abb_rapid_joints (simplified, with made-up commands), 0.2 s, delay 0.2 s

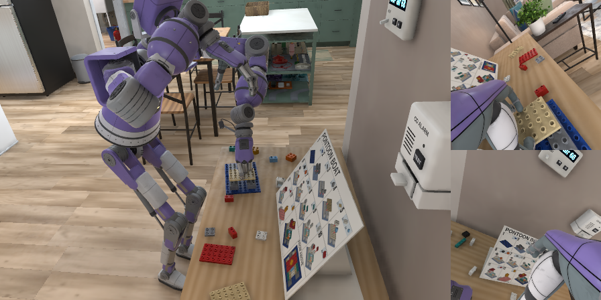R joints 121 49 -56 126 -103 108 -111, 444 -153 420, 0 0 -100, 100 0 0, 96, tips 15 -12 123, 21 106 124, 4 106 125, -13 107 122. L joints 116 17 -125 105 44 -27 52, 419 -77 53, 0 0 -100, -39 92 1, 30, tips 15 -16 108, 16 -78 108, 6 -45 63, -10 -42 56. Torso joints 415. Base. Camera 789 -979 761, -37 77 -52, 92 39 -7
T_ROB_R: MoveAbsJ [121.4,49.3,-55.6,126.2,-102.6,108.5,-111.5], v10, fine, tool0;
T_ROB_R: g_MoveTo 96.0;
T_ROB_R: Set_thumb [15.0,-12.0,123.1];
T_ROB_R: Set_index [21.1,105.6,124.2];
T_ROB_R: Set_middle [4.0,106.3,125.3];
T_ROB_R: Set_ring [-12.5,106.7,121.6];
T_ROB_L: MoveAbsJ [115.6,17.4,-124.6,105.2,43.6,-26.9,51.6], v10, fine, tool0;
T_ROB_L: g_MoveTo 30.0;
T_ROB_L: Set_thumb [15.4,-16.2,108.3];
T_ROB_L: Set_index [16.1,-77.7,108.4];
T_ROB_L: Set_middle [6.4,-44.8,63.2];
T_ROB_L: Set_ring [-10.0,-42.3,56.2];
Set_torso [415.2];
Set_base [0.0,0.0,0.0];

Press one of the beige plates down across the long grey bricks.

T_ROB_L: MoveAbsJ [113.8,17.2,-124.5,104.0,42.4,-26.7,51.5], v40, fine, tool0;
T_ROB_L: g_MoveTo 14.8;
T_ROB_L: Set_thumb [15.7,-21.1,107.5];
T_ROB_L: Set_index [16.0,-72.9,107.2];
T_ROB_L: Set_middle [6.5,-44.8,63.2];
T_ROB_L: Set_ring [-9.9,-41.5,56.8];
Set_base [0.0,0.1,0.0];
